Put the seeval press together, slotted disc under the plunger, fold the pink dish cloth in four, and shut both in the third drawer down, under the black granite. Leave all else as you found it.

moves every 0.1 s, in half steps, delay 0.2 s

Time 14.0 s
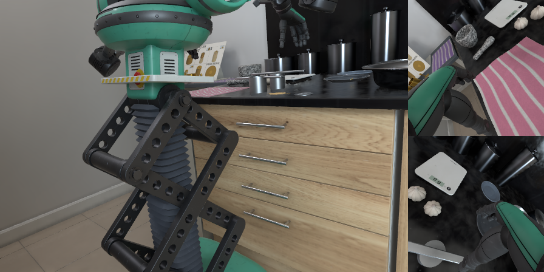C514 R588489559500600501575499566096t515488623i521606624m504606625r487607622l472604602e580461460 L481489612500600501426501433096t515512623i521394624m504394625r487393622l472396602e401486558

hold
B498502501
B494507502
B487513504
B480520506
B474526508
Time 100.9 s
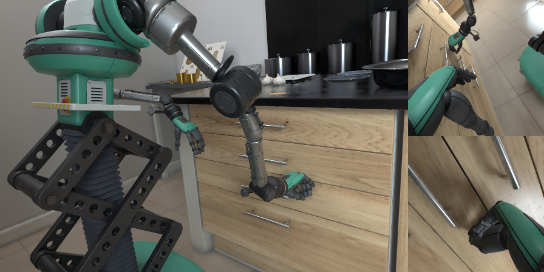C514 R572615484562576522542445572000t514539624i521548625m504550625r488551622l473576612e516516424 L474581542500600500427500569096t515512623i521396625m504394625r487393622l472397603e379509569

Rl500513498 L503502502
hold
hold
hold
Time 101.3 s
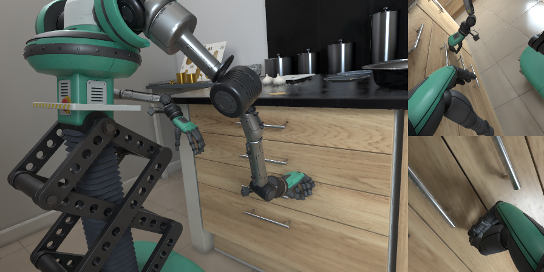C514 R572614485562576522543445572000t514539623i521548625m504550625r487551622l473574611e516516425 L474581542500600500427500569096t515512623i521396625m504394625r487393622l472397603e379509569

R496498495
R482494477t501503500i501504502l500510499
R466488462t500490503i502516504m500514503r499510503l500515497
R454484451t500466503i502534504m500533504r498534504l501511497e512472452
R450482446t501453500i500550499m500551501r500545501l499517493e510470454
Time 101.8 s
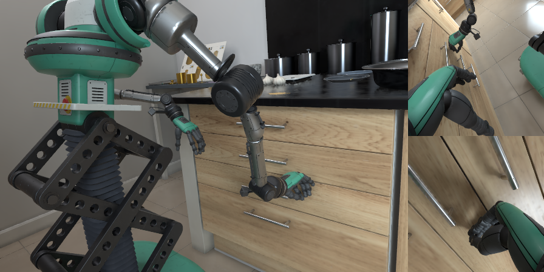C514 R571614483561576522542445572000t514539623i521549625m504550625r487551622l472583611e517515422 L474582542500600500427500569096t515512623i521396625m504394625r487393622l472397603e379509569

R452480447t501459497i499538497m500539499r500542497
R452482447t501475496i498524496l500509496
R454482451i499512496m500511497r501513497l500506496
R458484456
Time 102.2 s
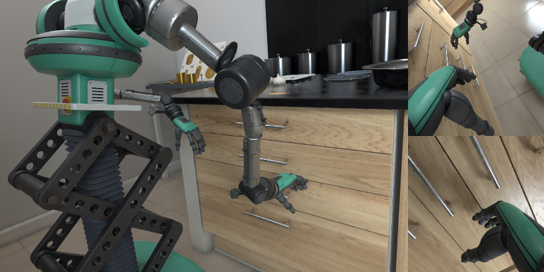C514 R561610473560577522542446573082t515498625i523594628m504595628r487593625l472598606e519509412 L474582542500600500427500569096t515512623i521396625m504394625r487393622l472397603e379509569

R466486464i499504499r501503499
R482492480
R493498493t500501500l500501500
hold
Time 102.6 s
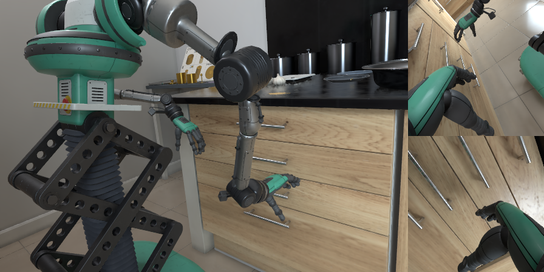C514 R552607464560577522542446573096t515487623i521603625m504606626r487606622l472604602e518505405 L474582542500600500427500569096t515512623i521396625m504394625r487393622l472397603e379509569

hold
hold
hold
hold
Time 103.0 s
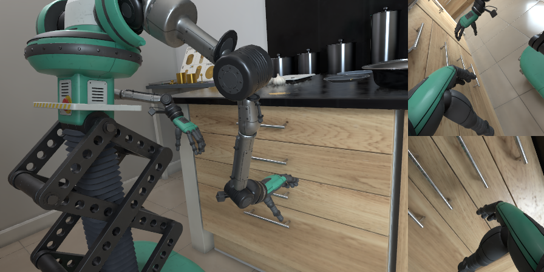C514 R551607463560577522542446573096t515488623i521606624m504606625r488607621l472605602e518504405 L474582542500600500427500569096t515512623i521396625m504394625r487393622l472397603e379509569

hold
hold
hold
hold
